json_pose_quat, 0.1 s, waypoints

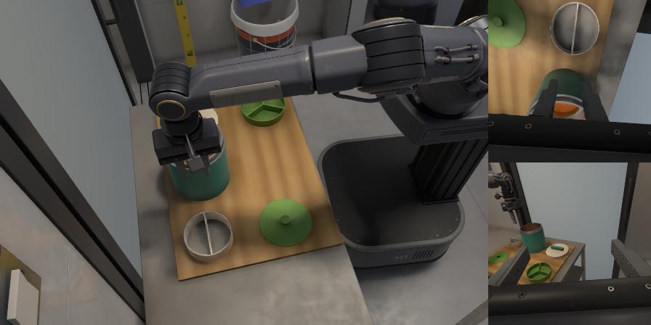R 292 -272 1121, 85 52 -11, 53 -85 0, 110. L 620 319 970, 0 0 -100, 99 14 0, 32. Base. Camera 531 801 1685, -1 -56 -83, -99 10 -6
{"right": {"position": [0.292, -0.272, 1.121], "rotation": [0.181, -0.717, -0.204, -0.642], "gripper": 0.110}, "left": {"position": [0.620, 0.319, 0.970], "rotation": [0.001, 0.657, 0.754, -0.001], "gripper": 0.032}, "base": [0.000, 0.000, 0.000]}

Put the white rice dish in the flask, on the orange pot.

{"left": {"position": [0.618, 0.375, 0.919], "rotation": [-0.002, 0.656, 0.755, 0.001]}}
